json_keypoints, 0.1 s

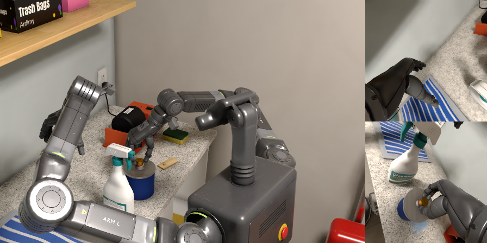R 453 -59 1014, 0 0 -100, 55 84 -1, 25, tips 16 27 125, 24 67 125, 6 67 125, -9 40 60, -21 40 55. L 497 190 1170, 0 0 -100, -100 0 0, 96, tips 15 12 123, 21 -106 124, 4 -106 125, -13 -107 122, -28 -104 102. Base. Camera -387 833 1831, 53 -70 -48, -78 -62 5
{"right": {"points": [453.2, -58.7, 1133.8, 440.5, -78.1, 1013.9, 465.1, -40.6, 1013.6], "thumb": [15.6, 27.1, 124.5], "index": [24.1, 66.9, 125.4], "middle": [6.2, 66.9, 125.3], "ring": [-9.4, 39.7, 60.1], "little": [-21.3, 39.7, 54.8]}, "left": {"points": [496.9, 190.4, 1289.5, 438.6, 190.4, 1169.6, 554.6, 190.5, 1169.4], "thumb": [15.1, 12.0, 123.1], "index": [21.1, -105.7, 124.2], "middle": [4.0, -106.2, 125.3], "ring": [-12.5, -106.9, 121.5], "little": [-28.1, -104.4, 102.2]}, "base": [0.0, 0.0, 0.000]}

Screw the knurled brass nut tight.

{"right": {"points": [452.9, -59.4, 1133.7, 449.6, -84.0, 1013.9, 455.8, -36.2, 1013.6], "thumb": [15.2, 25.8, 124.5], "index": [24.2, 68.4, 125.3], "middle": [6.1, 68.9, 125.3], "ring": [-9.4, 39.7, 61.1], "little": [-21.0, 39.7, 55.0]}, "left": {"points": [496.8, 191.2, 1289.5, 438.6, 191.0, 1169.6, 554.6, 191.1, 1169.4]}}
